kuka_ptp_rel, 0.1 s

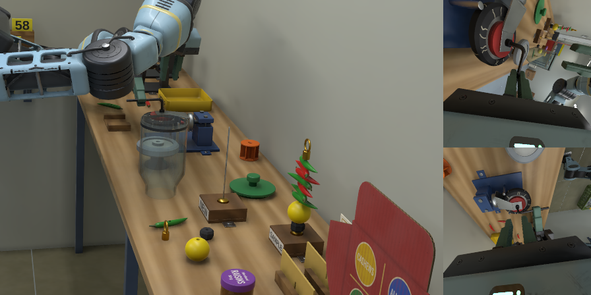R joints 128 18 -71 71 -78 95 142, 590 -39 195, -2 36 -93, -100 -8 0, 20. L joints 91 31 -50 101 -83 64 56, 532 5 119, 3 -87 -50, 0 -50 87, 5. Torso joints 328. Base. Camera 188 -1761 643, 29 90 -33, 96 -28 8

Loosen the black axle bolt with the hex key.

L: PTP_REL {A1 0.19, A2 0.13, A3 -0.25, A4 0.58, A5 -0.87, A6 -0.45, A7 1.18}
L: GRIP(0.0)
